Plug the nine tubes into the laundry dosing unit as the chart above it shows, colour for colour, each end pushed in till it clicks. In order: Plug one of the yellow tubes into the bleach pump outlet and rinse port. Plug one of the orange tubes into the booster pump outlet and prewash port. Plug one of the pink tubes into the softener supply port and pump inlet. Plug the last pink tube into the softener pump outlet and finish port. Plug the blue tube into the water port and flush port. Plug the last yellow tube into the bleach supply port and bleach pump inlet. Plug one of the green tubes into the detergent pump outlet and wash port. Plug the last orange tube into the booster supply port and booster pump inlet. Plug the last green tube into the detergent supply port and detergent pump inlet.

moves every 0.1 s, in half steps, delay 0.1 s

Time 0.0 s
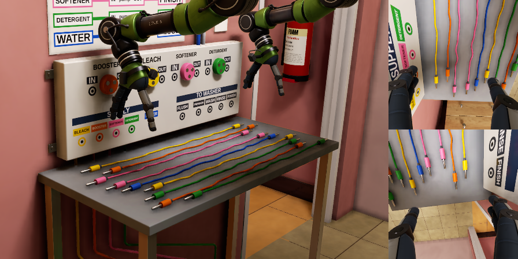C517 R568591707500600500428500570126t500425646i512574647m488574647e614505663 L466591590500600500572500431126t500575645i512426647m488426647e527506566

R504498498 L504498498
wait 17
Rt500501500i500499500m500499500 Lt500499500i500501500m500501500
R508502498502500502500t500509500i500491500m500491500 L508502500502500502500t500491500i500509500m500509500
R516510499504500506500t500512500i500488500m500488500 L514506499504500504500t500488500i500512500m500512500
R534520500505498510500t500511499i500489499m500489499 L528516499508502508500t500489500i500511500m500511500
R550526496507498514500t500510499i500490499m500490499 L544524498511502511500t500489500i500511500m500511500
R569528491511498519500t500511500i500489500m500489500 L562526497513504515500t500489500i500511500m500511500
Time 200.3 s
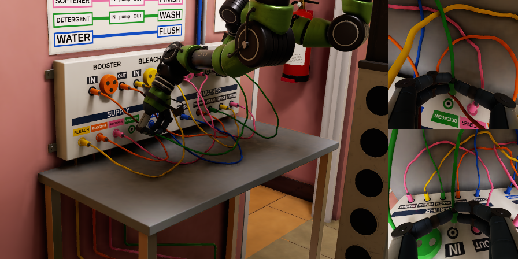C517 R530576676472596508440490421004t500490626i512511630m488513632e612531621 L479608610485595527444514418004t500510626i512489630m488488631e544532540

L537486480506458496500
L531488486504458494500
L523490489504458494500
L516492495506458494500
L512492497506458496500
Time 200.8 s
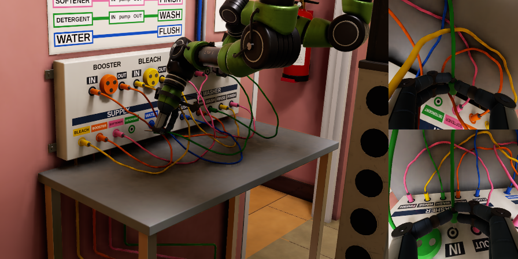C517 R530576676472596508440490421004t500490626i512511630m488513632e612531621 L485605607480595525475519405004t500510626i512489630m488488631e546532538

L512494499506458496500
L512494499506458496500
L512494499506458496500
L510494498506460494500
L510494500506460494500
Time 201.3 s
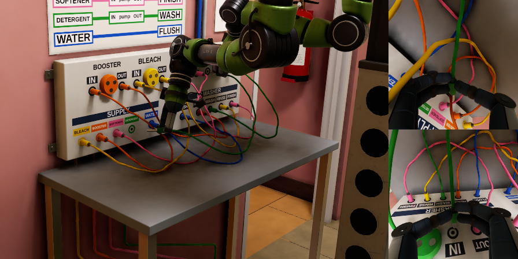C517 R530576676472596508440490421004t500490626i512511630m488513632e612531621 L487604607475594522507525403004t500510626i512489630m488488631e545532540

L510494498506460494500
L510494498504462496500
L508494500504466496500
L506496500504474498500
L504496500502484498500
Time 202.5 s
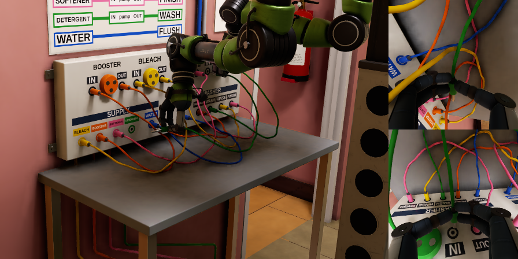C517 R530576677472596508440490421004t500490626i512510630m488513632e612531621 L489603607472594518538528412004t500510626i512489630m488488631e544532541

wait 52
L500498500500502502500
L500498500498508502500
L498496502498516502500
L496494504496524502500
L494492506496530502500
L494492506496536504500
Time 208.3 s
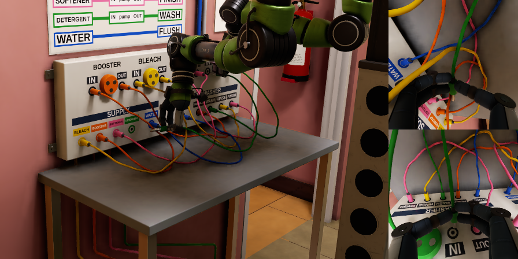C517 R530576676472596508440490421004t500490626i512510630m488513632e612531621 L488602607473594519528527408004t500510626i512489630m488488631e544531541

L494492506496538504500
L494492506494538504500
L490494505494538504500
L488496505494538504500
L486500505494538504500
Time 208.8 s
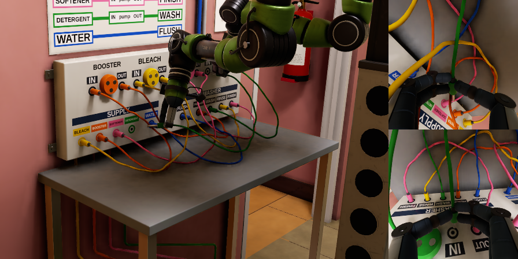C517 R530576676472596508440490421004t500490626i512510630m488513632e612531621 L486601609477595523499523403004t500510626i512489630m488488631e544531541

L482502507494538504500
L480502507496538504500
L480502507496538504500
L480502507496538504500
L480504507494538504500
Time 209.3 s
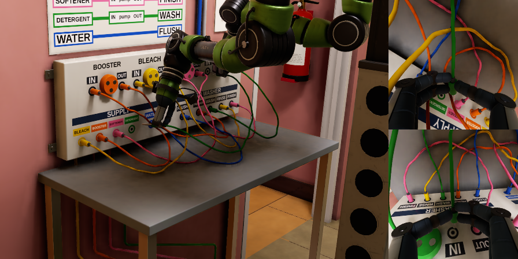C517 R530576677472596508440490421004t500490626i512510630m488513632e612531621 L482602611482595525469519407004t500510626i512489630m488488631e544531542

L480508505494538504500
L480512507494538504500
L478518507496538504500
L480524507496538504500
L482526505496536504500
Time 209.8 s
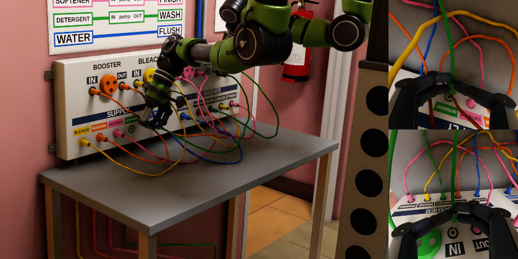C517 R530576676472596508440490421004t500490626i512510630m488513632e612531621 L477605613488596525442514420004t500510626i512489630m488488631e542531544

L484526505496532504500
L488518503498522504500
L494512504498514502500
L498506502
hold
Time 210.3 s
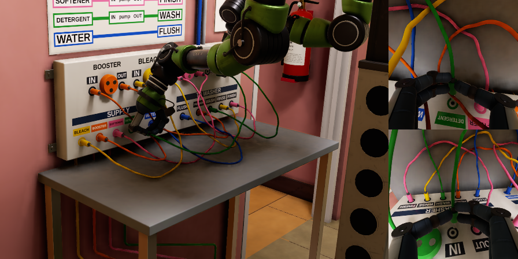C517 R530576676472596508440490421004t500490626i512510630m488513632e612531621 L474610614491596525427511432004t500510626i512489630m488488631e541531545

hold
hold
hold
L502498498500502500500
hold
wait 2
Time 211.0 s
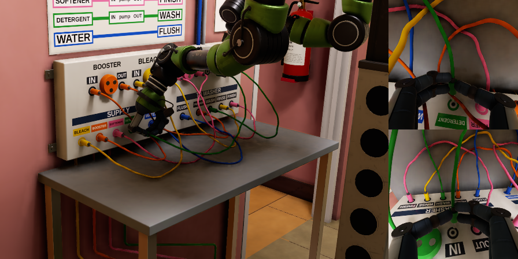C517 R530576676472596508440490421004t500490626i512510630m488513632e612531621 L474610614491596525427511433004t500510626i512489630m488488631e541531545

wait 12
L504498496502496500500
L508496494502490498500
L517492489504482498500
L525490483508474496500
L533488478510468495500
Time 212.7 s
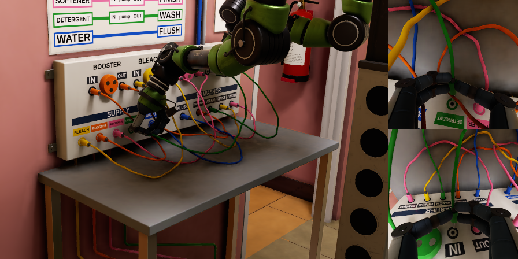C517 R530576677472596508440490421004t500490626i512510630m488513632e612531621 L476609613490596527434513426004t500510626i512489630m488488631e542531543

L537486474512462493500
L537486476512460493500
L535488476512458493500
L529490481512458493500
L525490489514458495500
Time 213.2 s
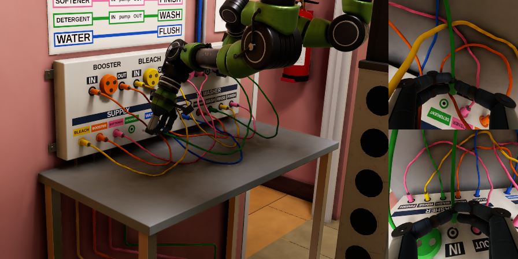C517 R530576676472596508440490421004t500490626i512510630m488513632e612531621 L483606608485594532460524412004t500510626i512489630m488488631e547532536

L518494493512458495500
L514494497512458493500
L512494499512458493500
L512494501514460493500
L512494501514460493500
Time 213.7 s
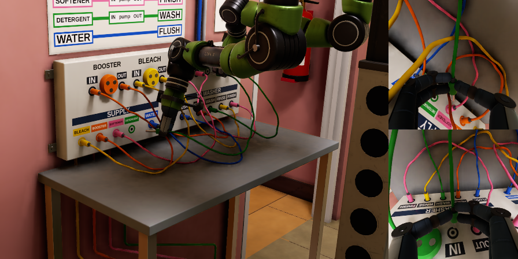C517 R530576677472596508440490421004t500490626i512510630m488513632e612531621 L486605607478591536492535407004t500510626i512489630m488488631e549532534

L512494501514458493500
L514496499512458493500
L514496501512458493500
L514492501512460493500
L512488503512464495500
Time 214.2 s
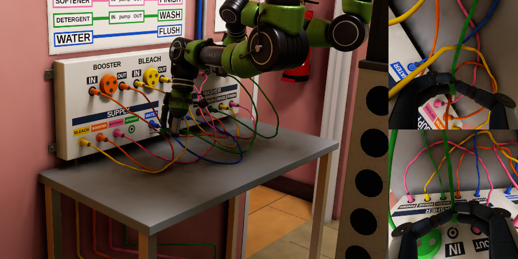C517 R530576676472596508440490421004t500490626i512510630m488513632e612531621 L489604607471589537524544413004t500510626i512489630m488488631e550532533

L514478503510470497500
L518470503508478496500
L520458505
L522450507502494498500
L520448507
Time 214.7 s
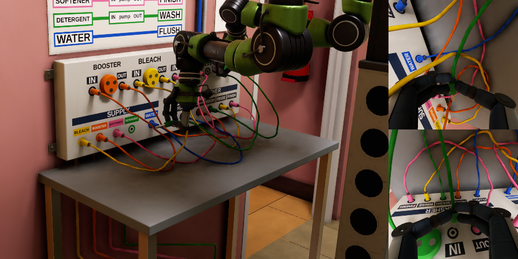C517 R530576676472596508440490421004t500490626i512510630m488513632e612531621 L492597608468587537538547421004t500510626i512489630m488488631e551532530

L518452505
L514464505
L512476503
hold
L504494498
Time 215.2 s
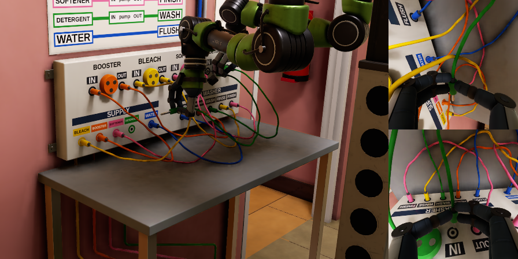C517 R530576676472596508440490421004t500490626i512510630m488513632e612531621 L495589610468587536539547421004t500510626i512489630m488488631e552532530

hold
hold
hold
hold
hold
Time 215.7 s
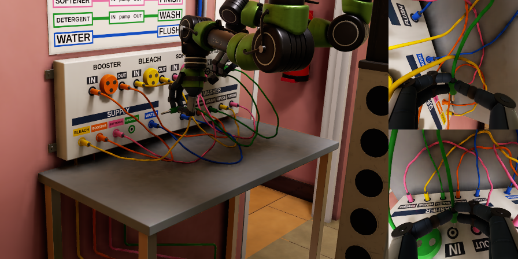C517 R530576676472596508440490421004t500490626i512510630m488513632e612531621 L495589609468587536539547421004t500510626i512489630m488488631e552532530

L504498500
hold
hold
hold
hold
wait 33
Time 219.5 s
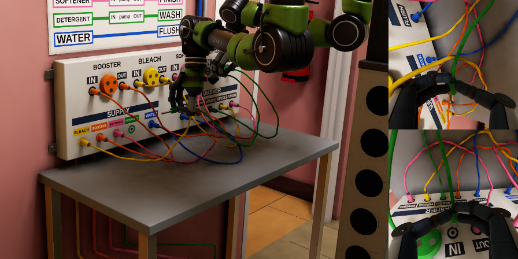C517 R530576676472596508440490421004t500490626i512510630m488513632e612531621 L495589610468587536539547421004t500510626i512489630m488488631e552532530

hold
hold
hold
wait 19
L502500498500506502500
L500502498498512504500
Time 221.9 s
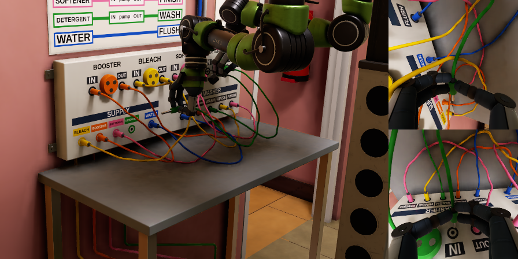C517 R530576676472596508440490421004t500490626i512510630m488513632e612531621 L495589610468587537538547421004t500510626i512489630m488488631e552532530

L500504498494522504500
L500508496490530505500
L500510498488538507500
L500512498488542507500
L498510498488544507500t500486491i500513492m500516490
